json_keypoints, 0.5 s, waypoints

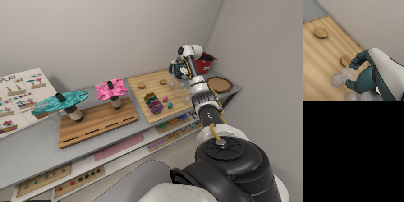R 547 -593 179, 0 0 -100, 100 0 0, 32, tips 14 23 125, 24 68 125, 7 71 125, -10 41 57, -21 41 52. Base. Head -35 45. Camera 83 -53 622, 54 -40 -74, -57 -82 3
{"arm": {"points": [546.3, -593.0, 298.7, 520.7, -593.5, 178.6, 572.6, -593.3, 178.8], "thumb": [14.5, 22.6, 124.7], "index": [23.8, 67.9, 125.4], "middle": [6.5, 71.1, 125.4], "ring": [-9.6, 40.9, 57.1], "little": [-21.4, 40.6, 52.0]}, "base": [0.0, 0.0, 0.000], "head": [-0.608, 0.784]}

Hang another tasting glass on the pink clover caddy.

{"arm": {"points": [589.9, -481.8, 332.1, 571.4, -482.1, 212.0, 608.6, -481.9, 212.1], "thumb": [15.6, 33.4, 122.7], "index": [22.9, 63.6, 124.4], "middle": [6.5, 66.2, 123.8], "ring": [-10.2, 43.5, 55.6], "little": [-21.3, 41.5, 51.1]}, "base": [0.0, 0.2, 0.000]}
